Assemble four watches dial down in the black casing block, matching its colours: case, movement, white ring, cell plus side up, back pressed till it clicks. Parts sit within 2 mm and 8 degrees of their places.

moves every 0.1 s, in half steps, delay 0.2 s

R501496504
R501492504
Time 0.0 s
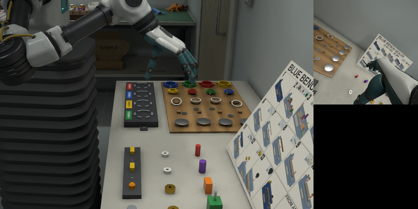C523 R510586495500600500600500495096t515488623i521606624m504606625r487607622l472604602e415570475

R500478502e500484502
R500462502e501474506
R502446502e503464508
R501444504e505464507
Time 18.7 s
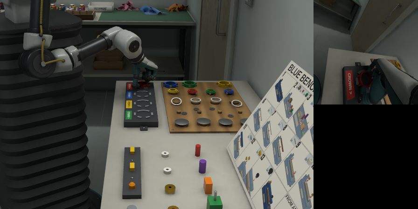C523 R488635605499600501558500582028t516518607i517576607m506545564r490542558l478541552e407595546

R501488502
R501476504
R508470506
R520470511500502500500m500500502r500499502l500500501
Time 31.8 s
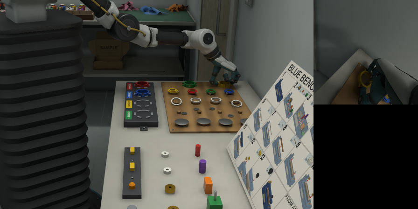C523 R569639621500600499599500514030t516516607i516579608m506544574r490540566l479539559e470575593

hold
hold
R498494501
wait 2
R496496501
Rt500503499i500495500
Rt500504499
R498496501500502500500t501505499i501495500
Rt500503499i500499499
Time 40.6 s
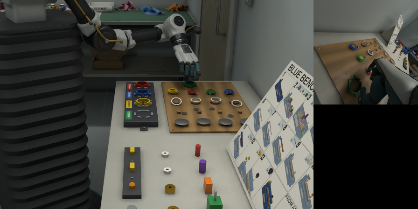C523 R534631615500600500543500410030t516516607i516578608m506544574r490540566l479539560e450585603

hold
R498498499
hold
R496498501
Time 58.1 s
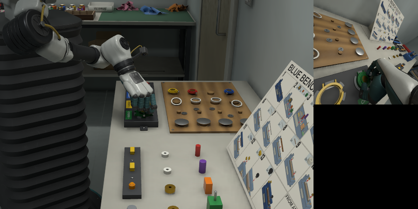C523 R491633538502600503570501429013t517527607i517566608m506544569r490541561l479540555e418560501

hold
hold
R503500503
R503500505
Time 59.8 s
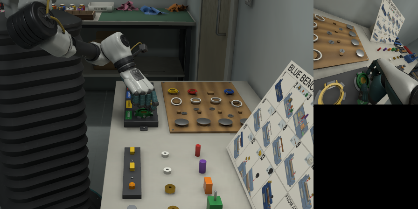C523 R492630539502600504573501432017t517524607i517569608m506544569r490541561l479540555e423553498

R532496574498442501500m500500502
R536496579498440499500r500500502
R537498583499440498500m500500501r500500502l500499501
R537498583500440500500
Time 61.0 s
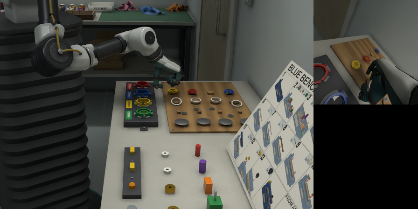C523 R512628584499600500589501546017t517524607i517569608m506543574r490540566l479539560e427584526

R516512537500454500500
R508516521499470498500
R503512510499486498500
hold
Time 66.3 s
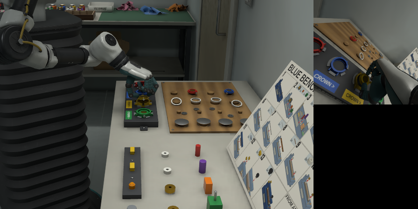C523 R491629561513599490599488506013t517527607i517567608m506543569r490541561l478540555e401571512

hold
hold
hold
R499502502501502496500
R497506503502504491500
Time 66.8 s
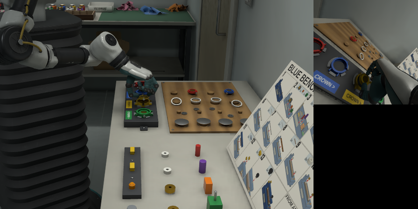C523 R491629561513599490599488506013t517527607i517567608m506543569r490541561l478540555e401572512

R497506505
R499504504
R503504503
hold
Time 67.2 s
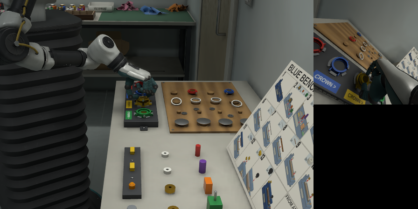C523 R490631561516598491599484504013t517527607i517567608m506543569r490541561l478540555e397573514

R499500504
R495498505
R497500505504500507500
R501502502510500514500
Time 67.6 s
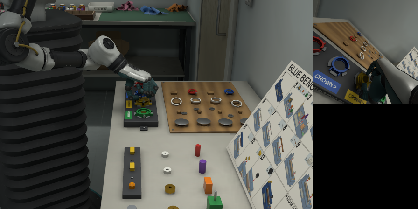C523 R491631561516598491599484504013t517527607i517567608m506543569r490541561l478540555e397574515

R504504501517500518500
R506506498520500520500
R504504501514500513500
hold
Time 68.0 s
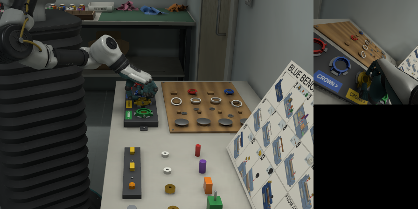C523 R490632561508600498600492503013t517527607i517567608m506543569r490541561l478540555e403569509

hold
Rt501501499
R501498502499502498500t500501500i500499500
Rt500499500i500501500
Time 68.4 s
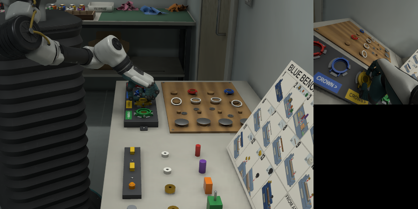C523 R490633561502600504600498503013t517527607i517567608m506543569r490541561l478540555e409564504

R501498502500502500500t500497500i500503500
R501490504t500497500
R501482504t500499500m500500501r500500501
R508478508m500500503r500500502l500500502
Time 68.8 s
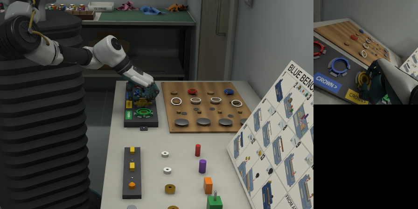C523 R490633561503600504600497502015t517526606i517568608m506543569r490541561l478540555e409564504

R523480515498502501500m500500504r500499503
R548486524498506501500m500500504r500499503
R572490537498508501500r500500502l500500502
R589494545498506501500r500500502
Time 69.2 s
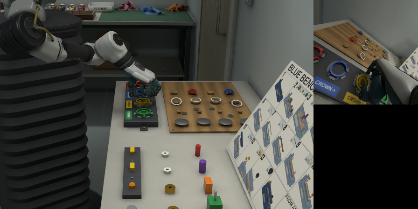C523 R492629562503600504600497501017t517525606i517570608m506543571r490541563l478540556e413562502

R593496548498506501500
R596498549498506501500l500499501
R596498549498506501500
R595496547498508501500l501499501
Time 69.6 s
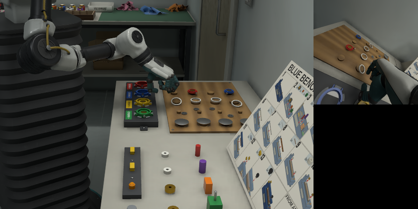C523 R510628570502600503600498496017t517525606i517570608m506543574r490540565l478540558e420581520

R593496546498508501500
R593496546498506499500
R593496546498506499500
R593496546498508499500
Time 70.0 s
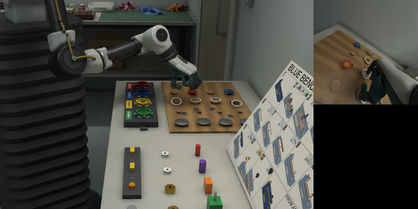C523 R530629580501600502600499491017t517525606i517570608m506543574r490540566l479539559e434592543

R593496546498508499500
R593496546498506499500
R590496544498506499500
R581500538498508499500
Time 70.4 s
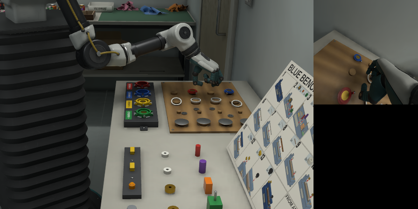C523 R550629589501600500599499486017t517525606i517570608m506543574r490540566l479539559e451591564

R564506531499508498500
R542512518499506498500
R523514508
R507508502499502498500
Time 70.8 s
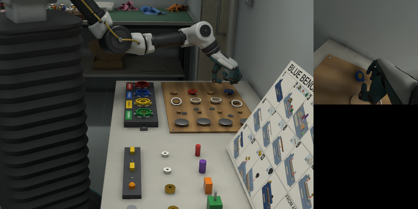C523 R568629598500600499598500481017t517525606i517570608m506543574r490540566l479539559e466582580

hold
hold
hold
hold
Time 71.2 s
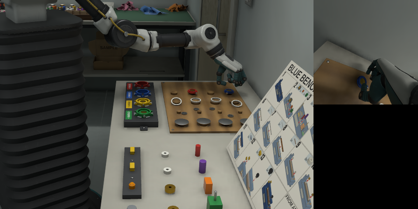C523 R571632599500600499598499480017t517525606i517570608m506543574r490540566l479539559e469579583

hold
R495496497
hold
hold
hold
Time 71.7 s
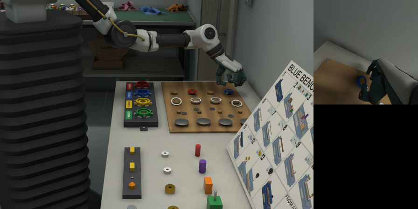C523 R571632599501600499598499480017t517525606i517570608m506543574r490540566l479539559e469579583

R496502499501500502500i500499500
R495510497502500501500
R495514497
R496514499
R498510501
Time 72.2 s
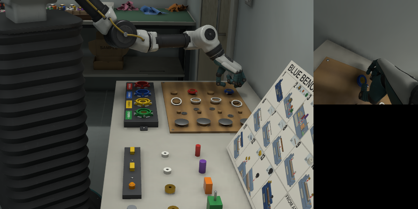C523 R571633598500600499598500480017t517525606i517569608m506543574r490540566l479539559e469579583

R499506502
hold
hold
hold
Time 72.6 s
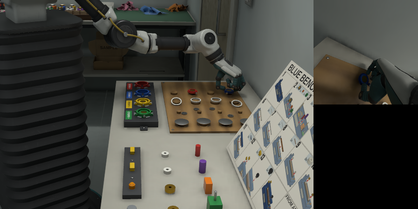C523 R571636598500600500598500480016t517525606i517569608m506543574r490540566l479539559e469579583

R496496501500498500500t500505500i500495500
R497498503
R497498503500498500500i501495500
R496498501500498500500t500500499i500498499
R496498501500498500500t501501498i501497498m500500498r500500498l500500498
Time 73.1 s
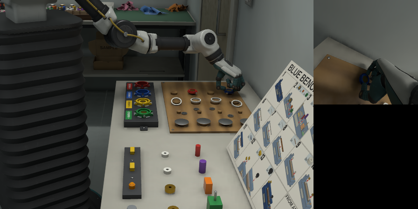C523 R571637598500600500598500481013t517527607i517566608m506543574r490540566l479539559e469579583

R496498499500498500500m500500497r500500497
R498496501500498500500t501503499m500500497l500500497
R498494501500498500500m500500497r500500497
R498488501
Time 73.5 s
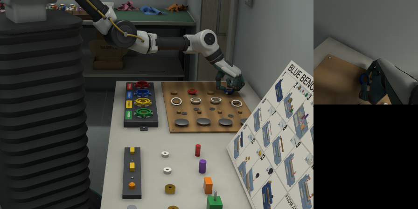C523 R571637599500600500598500482014t517526606i518566608m506543572r490540564l479539558e469579583

R496480499m500500498r500501498l500501498
R487468497500498500500
R472462495498494501500
R444466490497488503500
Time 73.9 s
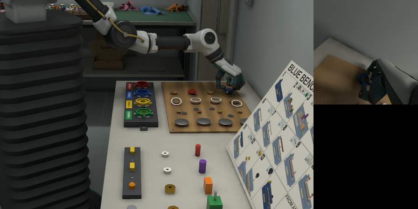C523 R571635599500600500599500483013t518527607i518566608m506543569r490540561l479539556e469579582

R416476487497486505500
R398486484498484507500
R392492481498482507500
R389496480497482505500
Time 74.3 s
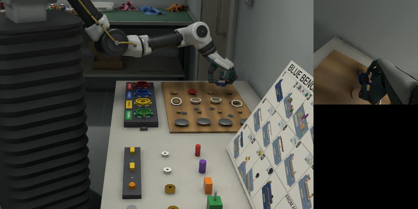C523 R560629597498600498599502490013t518527607i518566608m506543568r490541561l478540555e460586575

R389498480497484505500
R390498482498484507500
R390498482498484507500
R390500482496484507500
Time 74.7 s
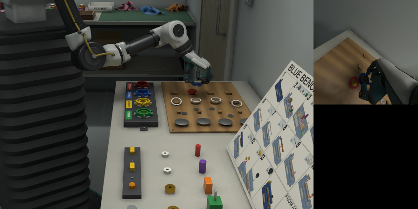C523 R537628592495600496600505502013t518527607i518566608m506543568r490541561l478540555e442594561

R390500482496484507500
R390500482498484507500
R392500483498484507500
R405500486498482507500
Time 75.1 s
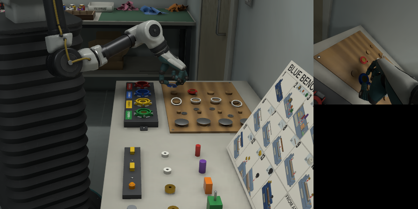C523 R513628588492599492599509514013t518527607i518566608m506543568r490541561l478540555e425596550

R423500490497484505500
R448502493497488505500
R472504497497492505500
R490502501499496502500
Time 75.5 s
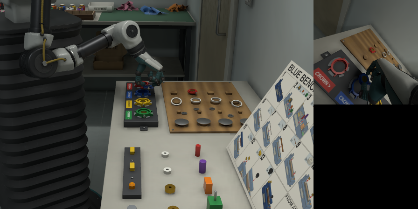C523 R493629584489599490596513526013t518527607i518566608m506543568r490541561l478540555e408593542

R499500502
hold
hold
hold
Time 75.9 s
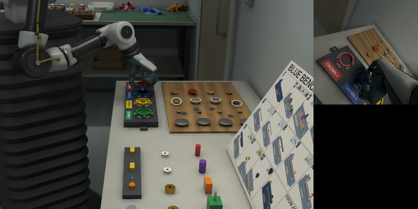C523 R489629583488599488594515529013t518527607i518566608m506543568r490541561l478540555e405592541

hold
R501500504
R503500505
hold
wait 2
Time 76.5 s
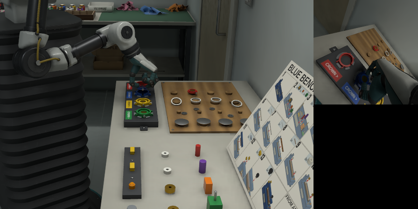C523 R489630583488599488594515529013t518527607i518566608m506543568r490541561l478540555e405593542

R499500498504508501500
R501502496508514500500
R501504496506512498500
R500504500
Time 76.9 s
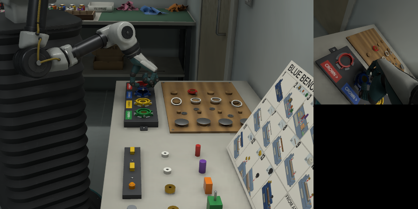C523 R489630583487599490595515527013t518527607i518566608m506543568r490541561l478540555e405592541

R499504504
R501502504
R501500504
R503498505
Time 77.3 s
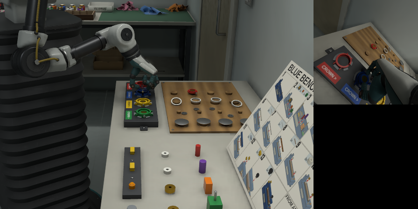C523 R489631582488599493596514522013t518527607i518566608m506543568r490541561l478540555e404592539

R501500504507500494500
R499502502513500486500
R498506499519500485500
R497506497521500484500
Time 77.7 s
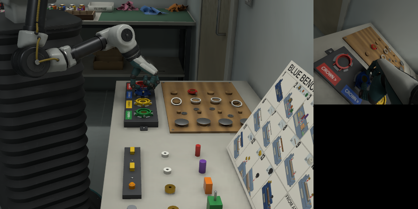C523 R490631583489599495597512523013t518527607i518566608m506543568r490541561l478540555e404591539

R498504499516500490500
hold
hold
hold
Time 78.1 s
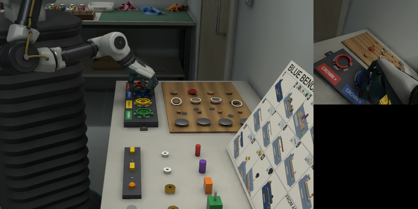C523 R490633582499600508597499523013t518527607i518566608m506543568r490541561l478540555e399585529

hold
Rt500501499i500499500
R501500504500498500500t501500500i500499500
Rt500498500i500502500
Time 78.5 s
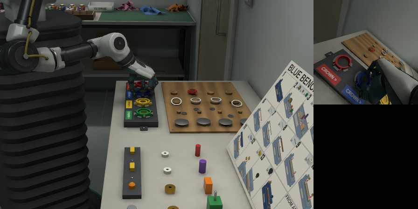C523 R490633583500600508597498523013t518527607i518566608m506543568r490541561l478540555e399585528

R501496504498498501500t500497500i500503500
R501490502
R501482502500498500500m500500502r500500502l500500501
R507478504500490500500t499500500m500500504l500500502
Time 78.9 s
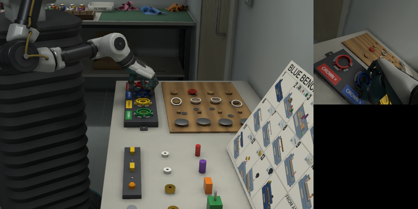C523 R490633583500600508597499525015t518525606i518567608m506543568r490541561l478540555e400585528

R521480509498480501500m500500504r500500503
R544486517498466499500i499500500m500500503l500500502
R566492524497454497500m500500502r500500502
R582496530497448497500r500500502l500500502
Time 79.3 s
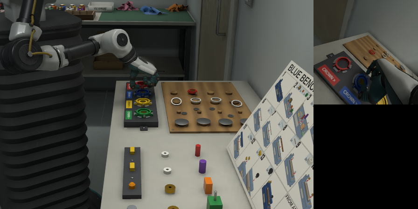C523 R492629583499600508595499532017t517524607i518569608m506543572r490541563l478540556e405583523

R589496530496446499500
R589496530498448499500
R587496531497448497500l501499501
R587496531497446497500r500499501
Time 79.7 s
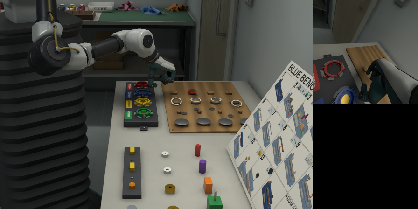C523 R508629588498600504577499564017t517524607i517569608m506543574r490541565l478540558e428581521

R587498531497444497500
R576502527497446497500
R560504523497448497500
R540510516499458496500
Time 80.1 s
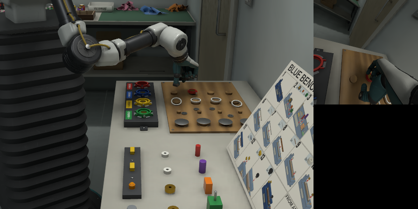C523 R527629594499600501546499589017t517524606i517569608m506543574r490540566l479539559e448583534

R521514509499472496500
R505510503
hold
R498496501500500500500
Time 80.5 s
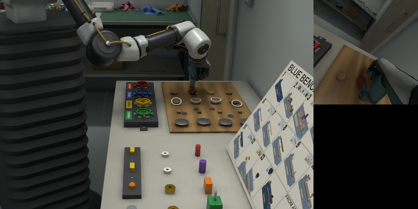C523 R537632597500600500518500598017t517524606i517569608m506543574r490540566l479539559e460582547

hold
hold
hold
hold
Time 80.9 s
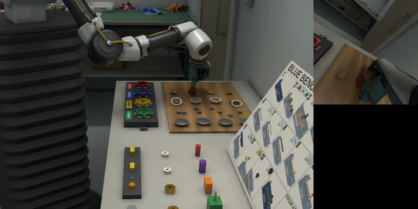C523 R537632597500600500516500599017t517524606i517569608m506543574r490540566l479539559e460582548

R496496499
hold
R496496499
hold
hold
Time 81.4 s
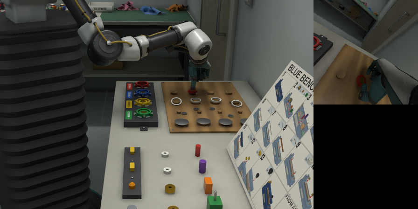C523 R537632597500600500516500599017t517524606i517569608m506543574r490540566l479539559e460582548

hold
R497504503t500501500
R496512501
R496516501
R496514501
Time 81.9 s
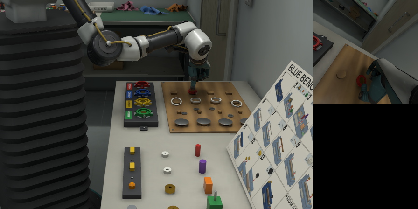C523 R536632597500600500516500599017t517524607i517569608m506543574r490540566l479539559e460582548

R498510501
R498506501
hold
hold
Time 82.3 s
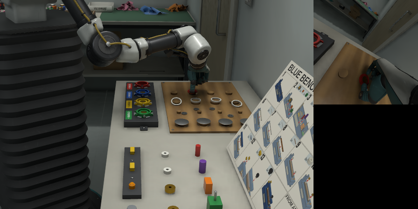C523 R536636597500600500516500599016t517525607i517569608m506543574r490540566l479539559e459583549

hold
Rt501505500i501495500
hold
R498496501500502500500i501495500
Rt500500499i500498499r500500499
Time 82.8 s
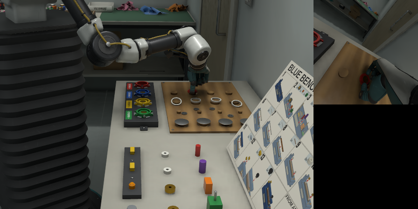C523 R536637597500600500516500599014t517527607i517567608m506543574r490540566l479539559e459583549

R498498501500502500500t500501498m500500498r500500498l500500498
R498498501500502500500m500500497r500500497
R499498502500504500500t500503499i500497499m500500497r500500497l500500497
R499496502m500500497r500500497
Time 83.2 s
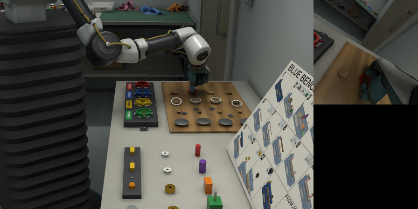C523 R536637597500600500518500598014t517526606i517566608m506543573r490540565l479539558e459583549

R498490501r500501498l500501498
R496480501m500500498
R488470503498502501500
R476464504496508501500
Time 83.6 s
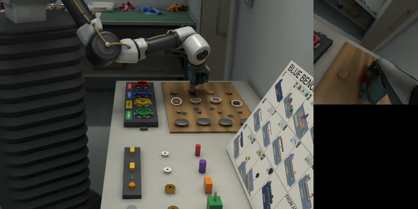C523 R536636597500600500519500598013t517527607i517566608m506543569r490540562l479540556e459583548

R455468508495512503500r499501499
R431476514495516503500
R417486516495518503500
R410494518493520506500
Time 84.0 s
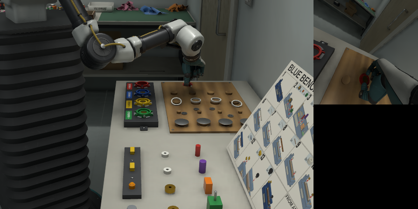C523 R529629598498600497526503597013t517527607i517566608m506543568r490541561l478540555e455584544

R407498517493520506500
R410498518493520504500
R410498518493518504500
R411498517493518506500
